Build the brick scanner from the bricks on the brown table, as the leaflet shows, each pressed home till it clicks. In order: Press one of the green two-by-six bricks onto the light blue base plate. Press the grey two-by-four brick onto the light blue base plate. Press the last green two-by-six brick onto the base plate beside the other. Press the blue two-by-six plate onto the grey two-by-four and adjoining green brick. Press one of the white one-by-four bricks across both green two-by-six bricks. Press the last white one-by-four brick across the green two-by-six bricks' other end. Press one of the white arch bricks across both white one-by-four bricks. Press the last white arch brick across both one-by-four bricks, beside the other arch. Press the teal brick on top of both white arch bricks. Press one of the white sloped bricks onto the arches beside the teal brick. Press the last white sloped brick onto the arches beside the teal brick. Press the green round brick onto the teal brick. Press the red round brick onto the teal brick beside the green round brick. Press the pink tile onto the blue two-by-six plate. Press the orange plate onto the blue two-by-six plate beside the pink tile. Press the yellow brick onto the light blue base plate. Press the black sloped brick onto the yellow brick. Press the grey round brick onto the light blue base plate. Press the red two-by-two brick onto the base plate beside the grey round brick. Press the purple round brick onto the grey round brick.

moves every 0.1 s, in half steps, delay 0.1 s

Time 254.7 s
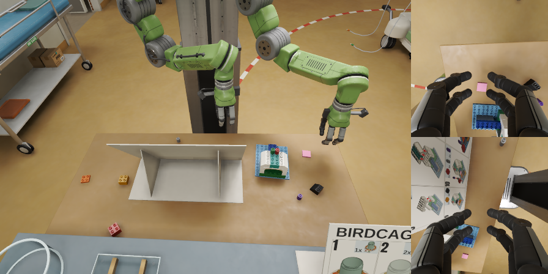C547 R508659426501600500487500599028t518478647i518522646m482522647r482478647e453614473 L604679414500600500487500401028t519522646i518478646m482478646r482521646e557613471

B475475511
B486487506
hold
hold
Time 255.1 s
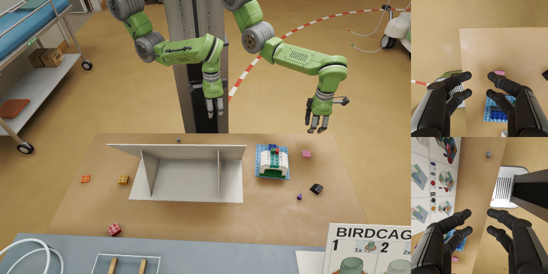C547 R500659435501600500484500599028t518478647i518522646m482522647r482478647e443614481 L597679426501600499490499401028t519522646i518478646m482478646r482521646e546613483

hold
hold
hold
hold
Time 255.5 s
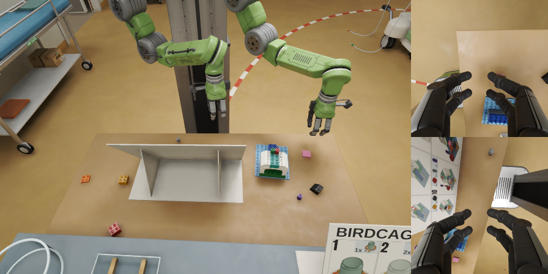C547 R502660433500600500484500599028t518478647i518522646m482522647r482478647e443614481 L598680424500600500490500401028t519522646i518478646m482478646r482521646e547613482

hold
hold
hold
Lr500501500
